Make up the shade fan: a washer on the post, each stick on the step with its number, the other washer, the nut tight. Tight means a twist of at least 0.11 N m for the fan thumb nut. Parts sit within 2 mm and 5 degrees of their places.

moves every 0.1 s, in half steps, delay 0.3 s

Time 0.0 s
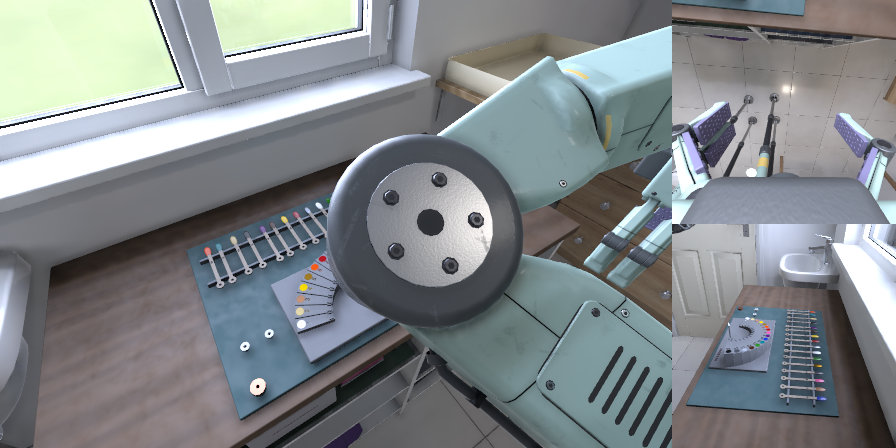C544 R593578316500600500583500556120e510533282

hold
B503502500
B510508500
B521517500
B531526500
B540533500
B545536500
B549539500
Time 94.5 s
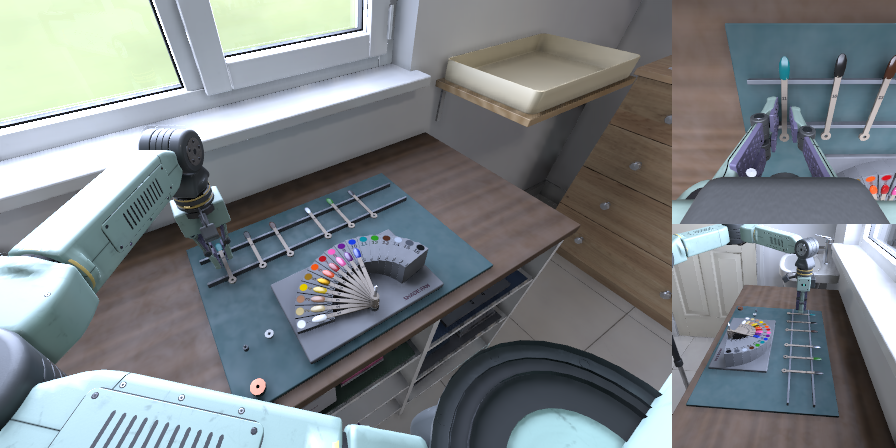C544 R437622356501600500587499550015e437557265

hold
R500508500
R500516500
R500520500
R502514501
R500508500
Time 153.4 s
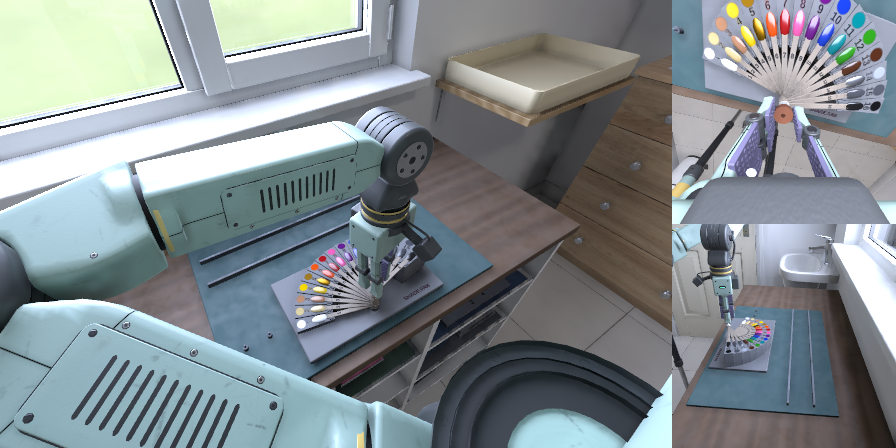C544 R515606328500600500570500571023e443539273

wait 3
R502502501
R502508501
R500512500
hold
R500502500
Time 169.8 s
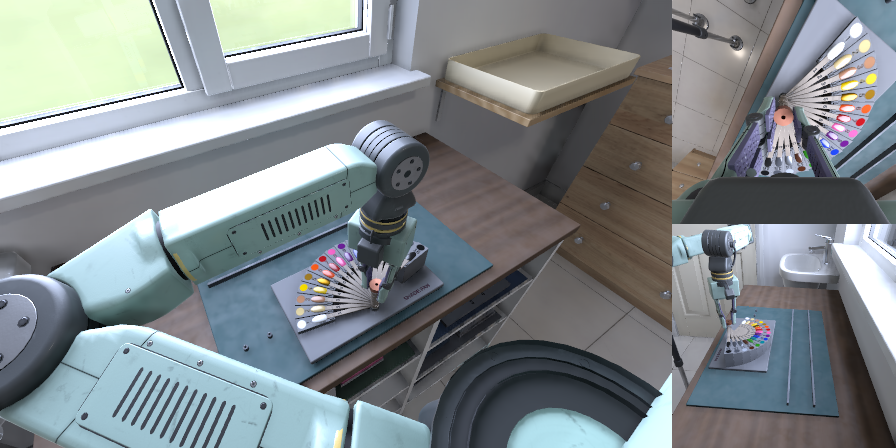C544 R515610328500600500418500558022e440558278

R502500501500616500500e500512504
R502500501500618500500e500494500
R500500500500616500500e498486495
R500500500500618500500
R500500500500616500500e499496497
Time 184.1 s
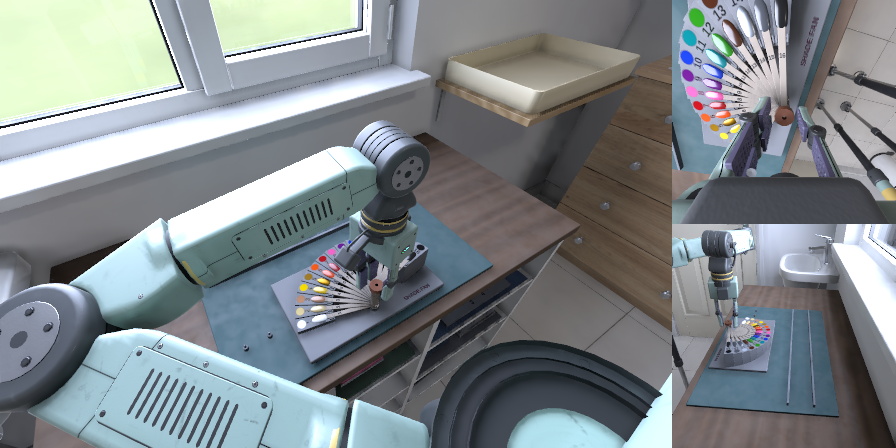C544 R515610328500600499569500427033e440564280

R500408500
R500412500
R500428500
R500456500
R500480500
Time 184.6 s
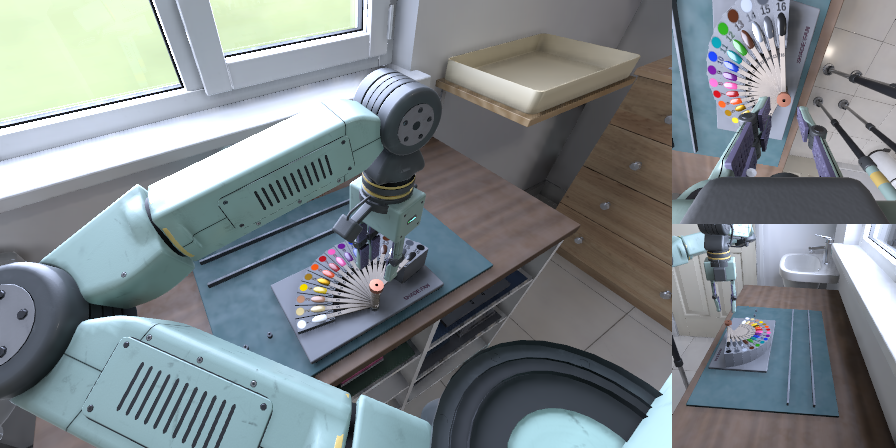C544 R515593328500600500569500427037e441555281

R500496500
hold
hold
hold
hold
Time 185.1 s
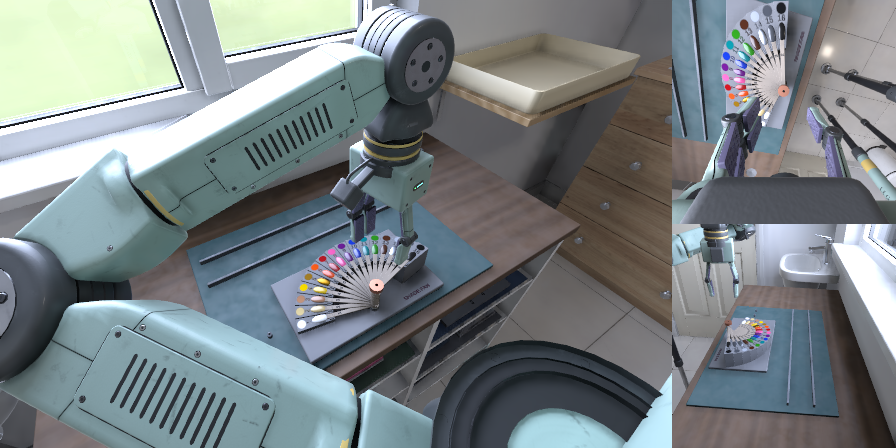C544 R515583328500600500569500427060e442549282

hold
hold
hold
hold
hold
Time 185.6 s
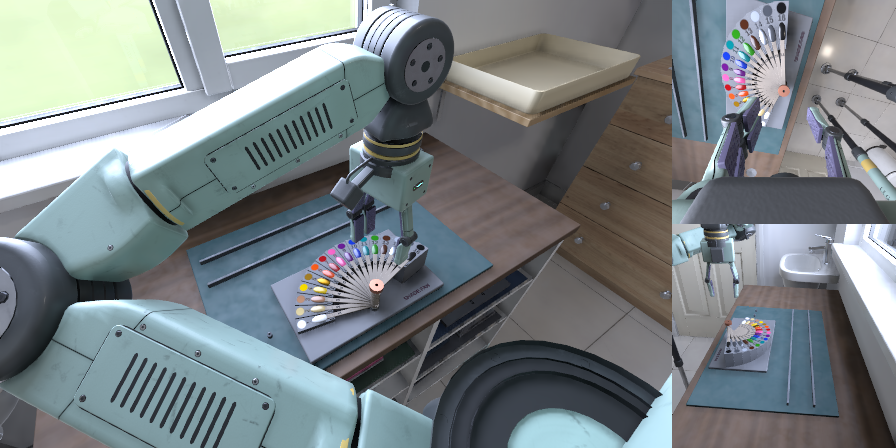C544 R515583328500600500569500427060e443549282

hold
hold
hold
hold
hold
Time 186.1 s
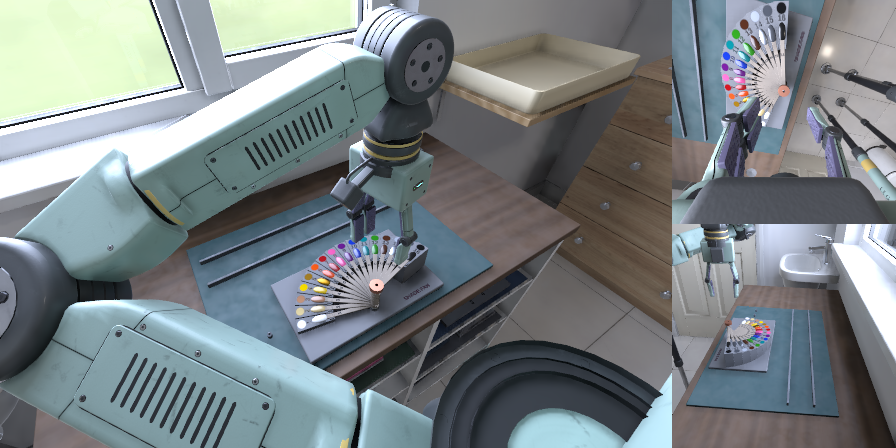C544 R515583328500600500569500427060e443549282

done
